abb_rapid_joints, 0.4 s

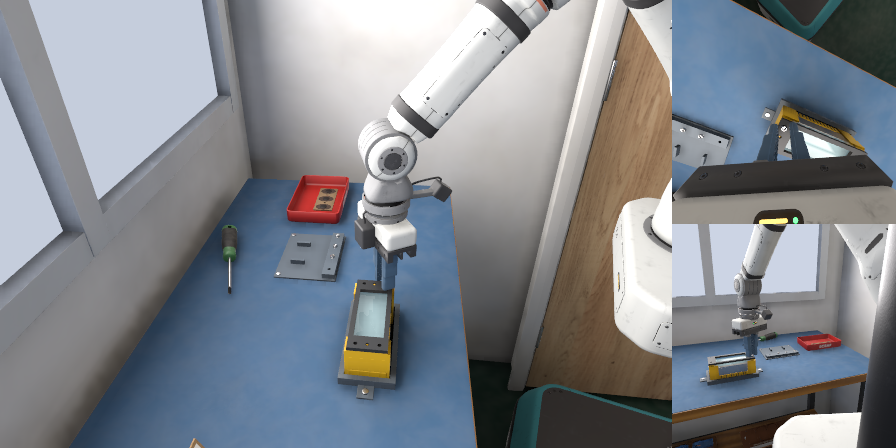R joints -32 37 103 0 41 166, 517 281 884, -1 -1 -100, -72 70 0, 15. Torso joints 493. Camera 318 852 1371, 38 -76 -54, -90 -43 -3
MoveAbsJ [-31.7,36.5,102.8,-0.5,41.4,166.4], vmax, fine, tool0;
g_MoveTo 15.4;
Set_torso [493.4];

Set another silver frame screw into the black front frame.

MoveAbsJ [-28.5,36.8,99.5,-0.2,44.3,135.0], vmax, fine, tool0;
